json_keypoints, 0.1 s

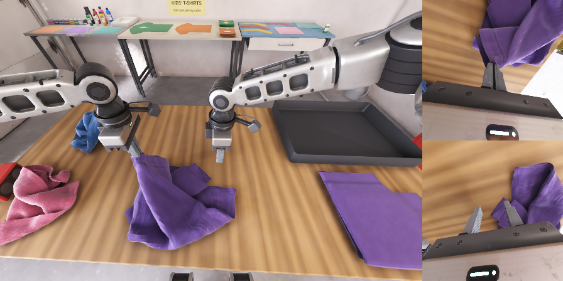R 430 -28 120, 0 1 -100, -100 3 0, 49. L 395 215 164, 0 0 -100, -100 -4 0, 2. Base. Head 0 48. Camera 119 0 521, 67 0 -74, 0 -100 0
{"right": {"points": [429.6, -28.2, 240.3, 464.1, -28.5, 120.3, 395.1, -26.6, 120.3]}, "left": {"points": [395.1, 214.2, 283.6, 383.9, 214.2, 163.7, 405.8, 215.0, 163.6]}, "base": [0.0, 0.0, 0.000], "head": [0.001, 0.839]}

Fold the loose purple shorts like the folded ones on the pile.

{"right": {"points": [431.5, -7.8, 237.9, 464.1, -5.8, 117.9, 399.1, -4.2, 117.9]}, "left": {"points": [394.2, 223.7, 282.8, 383.3, 223.8, 162.8, 404.7, 224.6, 162.8]}, "base": [-0.1, 0.0, 0.000]}
